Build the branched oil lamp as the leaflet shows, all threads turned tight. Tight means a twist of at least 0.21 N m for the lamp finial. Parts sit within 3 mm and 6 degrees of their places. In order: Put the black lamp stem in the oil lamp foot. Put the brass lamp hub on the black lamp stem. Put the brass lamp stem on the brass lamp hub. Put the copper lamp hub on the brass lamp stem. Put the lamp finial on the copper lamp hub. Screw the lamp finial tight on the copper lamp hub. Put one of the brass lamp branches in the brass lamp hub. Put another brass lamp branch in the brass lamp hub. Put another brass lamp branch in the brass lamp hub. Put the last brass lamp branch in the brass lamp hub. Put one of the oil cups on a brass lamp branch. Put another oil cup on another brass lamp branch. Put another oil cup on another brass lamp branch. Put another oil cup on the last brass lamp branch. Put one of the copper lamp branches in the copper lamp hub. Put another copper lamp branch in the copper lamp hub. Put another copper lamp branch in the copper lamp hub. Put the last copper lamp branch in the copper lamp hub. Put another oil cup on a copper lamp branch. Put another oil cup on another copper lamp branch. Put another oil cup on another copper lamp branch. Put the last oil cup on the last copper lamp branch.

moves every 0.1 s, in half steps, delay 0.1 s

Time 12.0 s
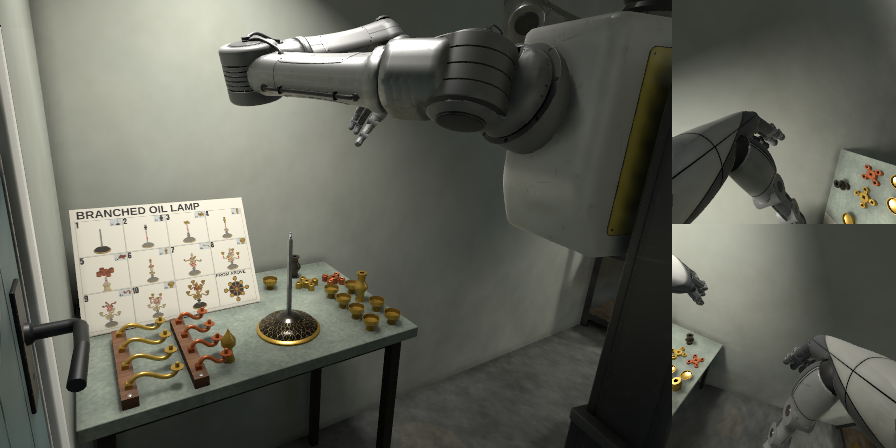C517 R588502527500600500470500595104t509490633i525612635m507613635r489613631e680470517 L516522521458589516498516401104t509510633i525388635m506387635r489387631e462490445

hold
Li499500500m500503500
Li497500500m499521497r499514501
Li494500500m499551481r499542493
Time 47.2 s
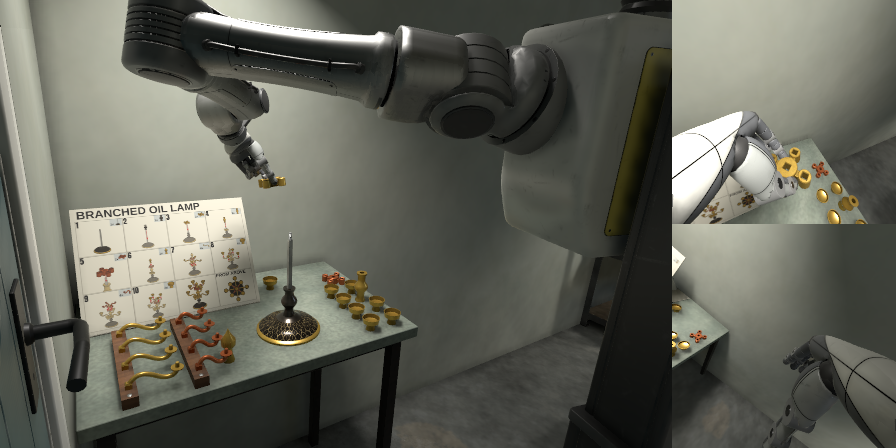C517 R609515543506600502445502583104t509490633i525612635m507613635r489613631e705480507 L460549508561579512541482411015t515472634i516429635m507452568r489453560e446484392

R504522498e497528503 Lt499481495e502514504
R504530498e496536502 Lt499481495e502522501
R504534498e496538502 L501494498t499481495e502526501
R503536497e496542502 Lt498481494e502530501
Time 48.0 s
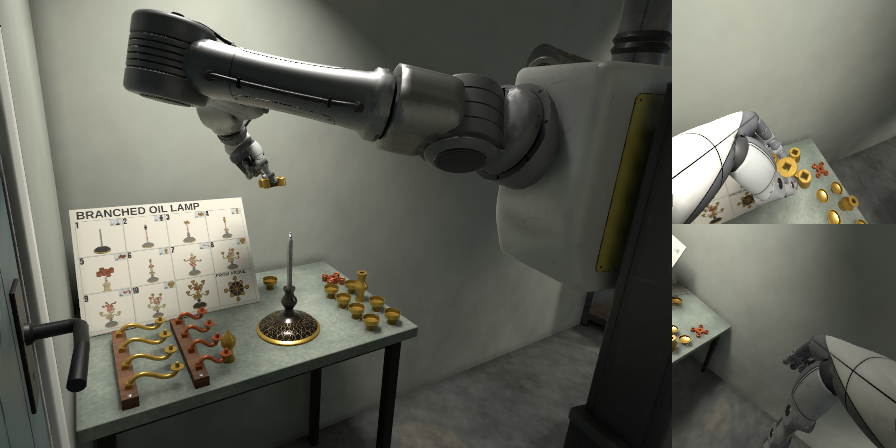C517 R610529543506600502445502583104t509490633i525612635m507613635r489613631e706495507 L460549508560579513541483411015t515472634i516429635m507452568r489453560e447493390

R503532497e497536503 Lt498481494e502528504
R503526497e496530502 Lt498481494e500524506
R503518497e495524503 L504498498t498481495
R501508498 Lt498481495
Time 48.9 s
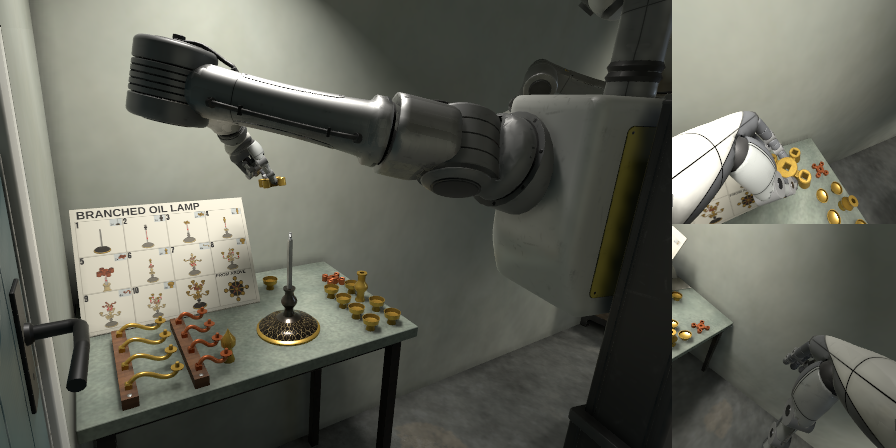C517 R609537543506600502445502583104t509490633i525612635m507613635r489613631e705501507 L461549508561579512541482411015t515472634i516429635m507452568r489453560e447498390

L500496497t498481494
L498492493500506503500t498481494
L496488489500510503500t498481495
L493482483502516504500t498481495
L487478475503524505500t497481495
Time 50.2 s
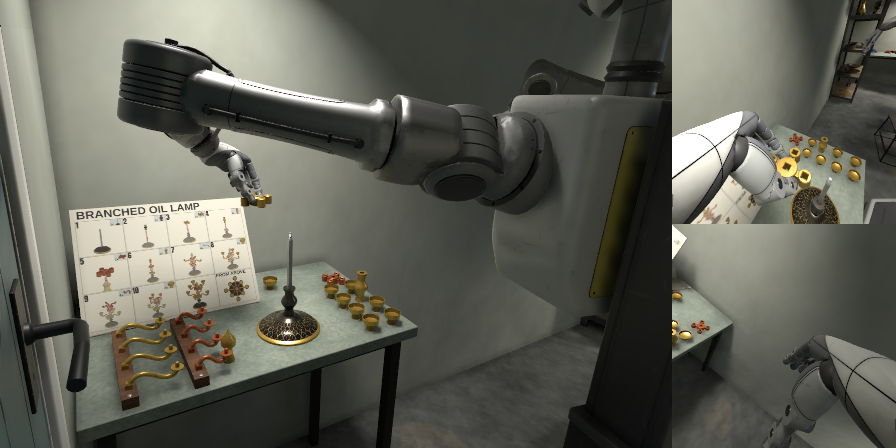C517 R609537542506600502445502583104t509490633i525612635m507613635r489613631e705501507 L457558484550585486481495402015t515472634i516429635m507452568r489453560e447499384

L540544485t497481494
L525522493t497480494
L513508498t497481495
Lt497481495
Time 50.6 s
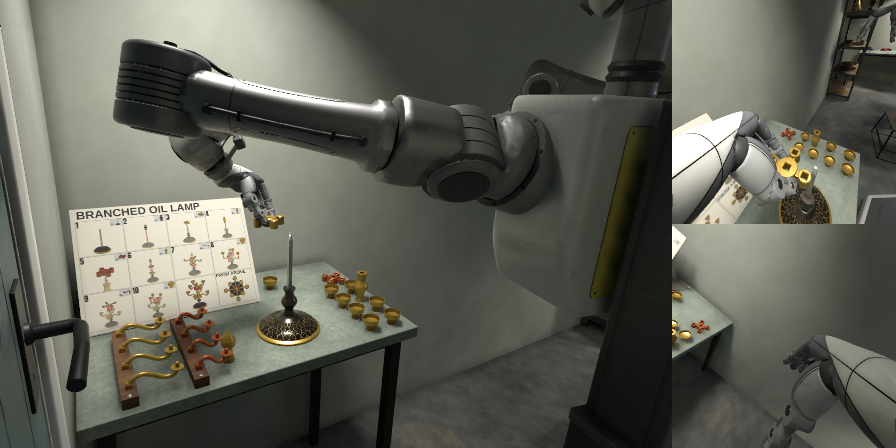C517 R610537543506600502445502583104t509490633i525612635m507613635r489613631e705501507 L463567481550585485480495402015t515472634i516429635m507452568r489453560e447500382

Lt497481495
Lt497480494
L515496495t497480494
L539496489t497480494
L556496485500500503500t497480494
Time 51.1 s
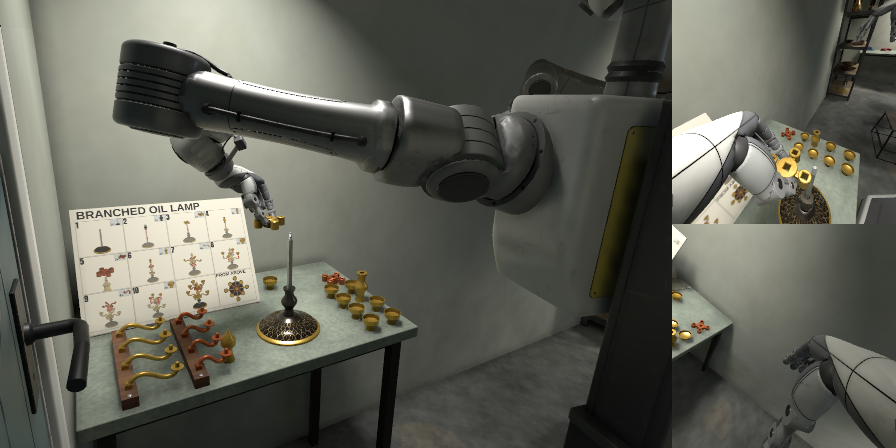C517 R609536543506600502445502583104t509490633i525612635m507613635r489613631e705501507 L465567481550585485480495402015t515472634i516430635m507452568r489453560e448500380

L556498485t497480494
L545500489t497480494
L528504492t497480494
L514506496t496480494
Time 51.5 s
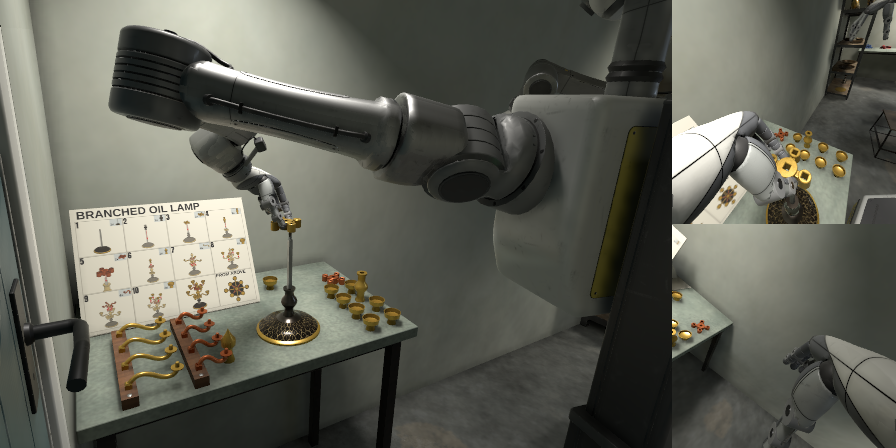C517 R610536542506600502445502583104t509490633i525612635m507613635r489613631e705501507 L474567479549586485480495402015t515472634i516430635m507452568r489453560e448498378

L504510498t496480494
L501516498t496480494
L501524498t496480494
L503524497t496480494e497510513
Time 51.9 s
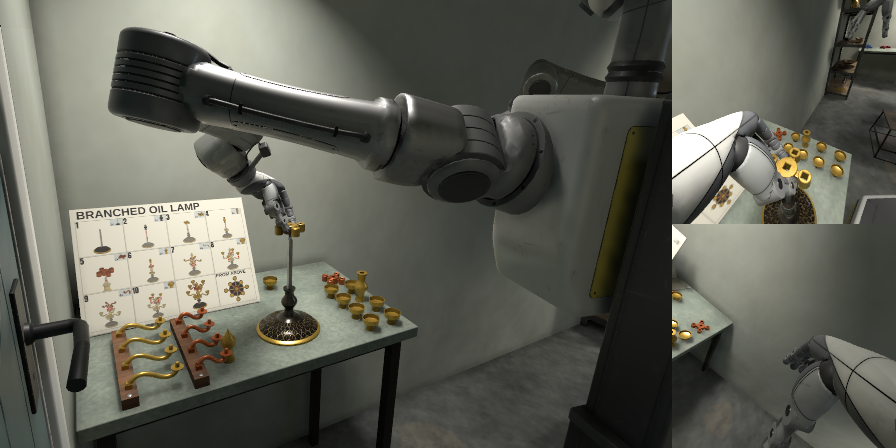C517 R609537543506600502445502583104t509490633i525612635m507613635r489613631e705501507 L476571478549586485480495402015t515472634i516430635m507452568r489453560e448499379

L503516497t496480494
L501506498t496480494
Lt496480494
Lt496480494
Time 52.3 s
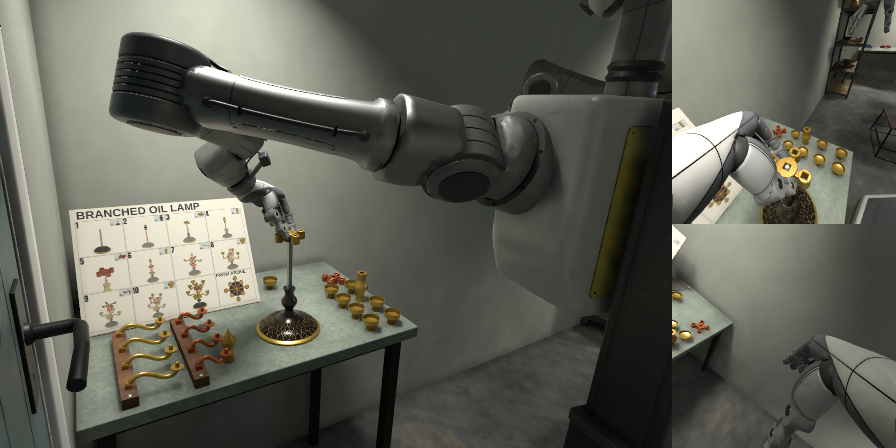C517 R610537543506600502445502583104t509490633i525612635m507613635r489613631e705501507 L476575478549586485480495402015t515472634i516429635m507452568r489453560e448500380

Lt496480494
Lt496480494i503520493
Lt496481494
Lt496481494
L501502498t496480494i504520493
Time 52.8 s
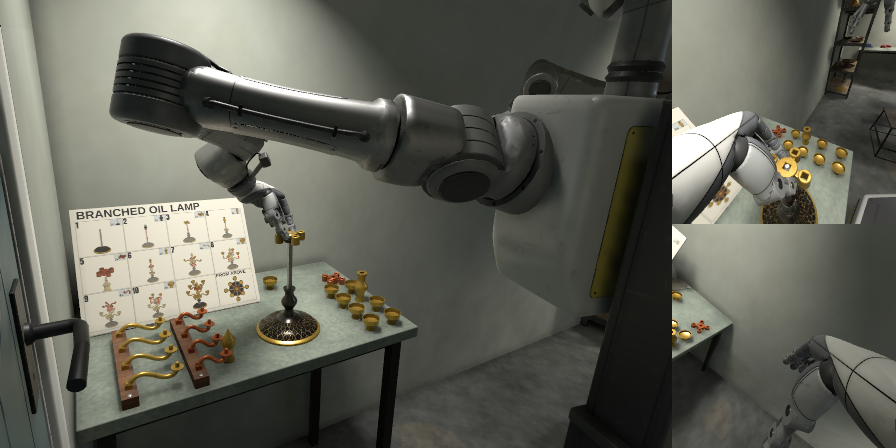C517 R610537543506600502445502583104t509490633i525612635m507613635r489613631e705501507 L476575478549586485480495402015t515472634i516430635m507452568r489453560e448500380

L501512498t496480494
L503528497t496480494
L503540497t496480495
L503556497t496481495
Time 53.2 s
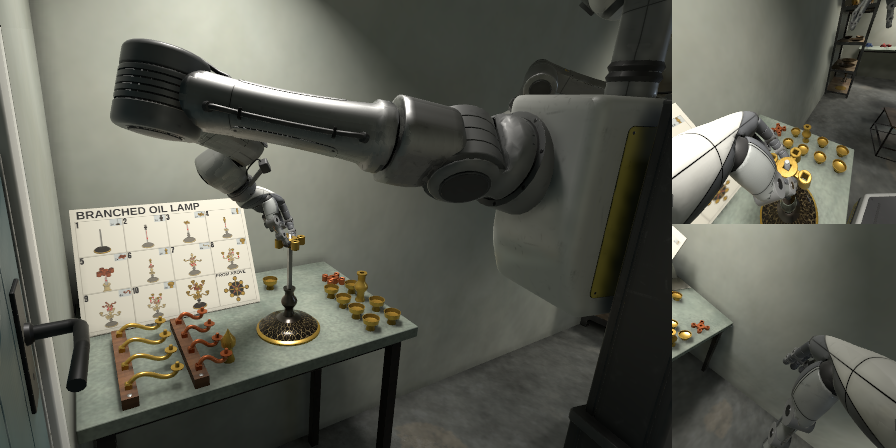C517 R610536543506600502445502583104t509490633i525612635m507613635r489613631e705501507 L476580478549586485480495402015t515472634i518430635m507452568r489453560e447502381

L503568497t496481495
L501582498t496480494
L503588497t496480494
L503574497t496480494e497542521
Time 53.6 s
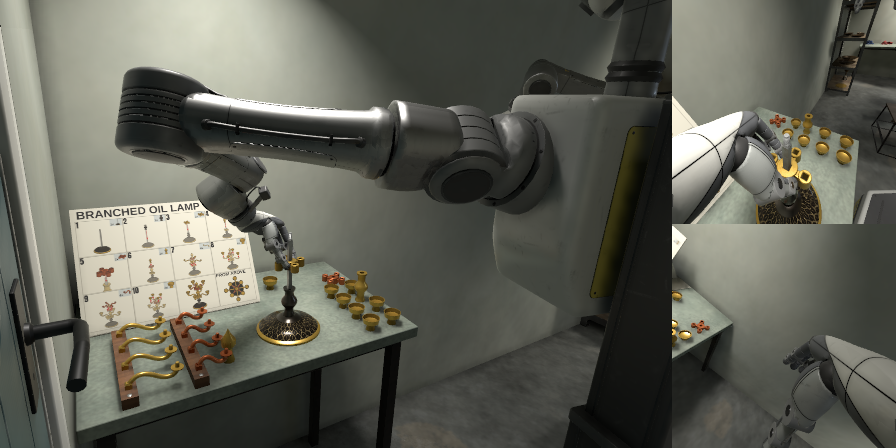C517 R610536543506600502445502583104t509490633i525612635m507613635r489613631e705501507 L476594479549586485480495402015t515472634i518430635m507452568r489453560e446508383

L503552497t496480495e498530517
L503526497t496481495e498516514
L503510497t497480495
L503502497t497480494
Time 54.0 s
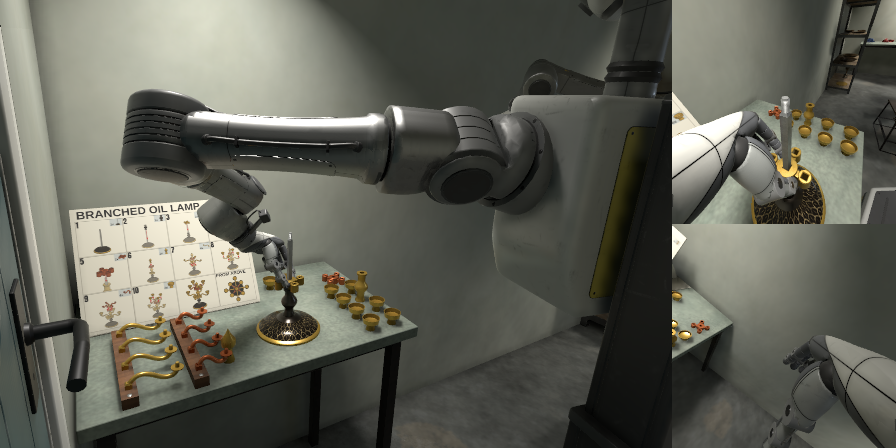C517 R609537543506600502445502583104t509490633i525612635m507613635r489613631e705501507 L476604478550586485480495402015t515472634i518429635m507452568r489453560e446515386

Lt497481494
Lt497481494
Lt497481494
L501498498t497485496i501516495
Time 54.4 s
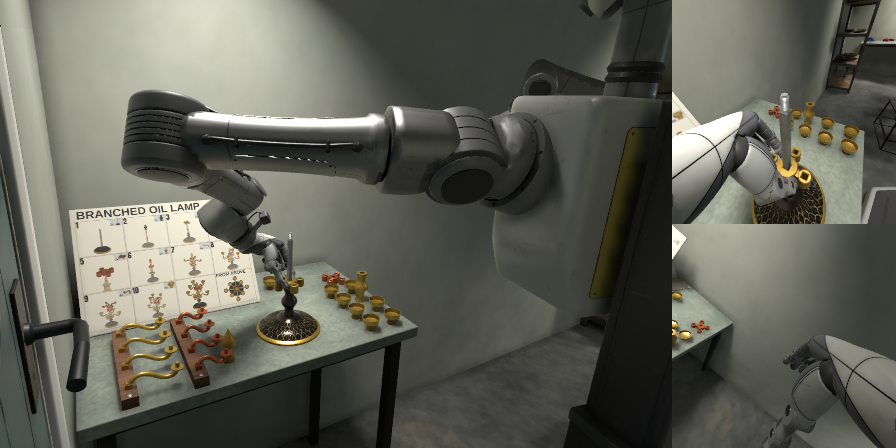C517 R609536543506600502445502583104t509490633i525612635m507613635r489613631e705502507 L476604478549586485480495402015t515471634i518429635m507452568r489453560e446515387

L501496498t499494499i501506499
L501494498t500501500i500499500
L498480499
L494462500t500501500
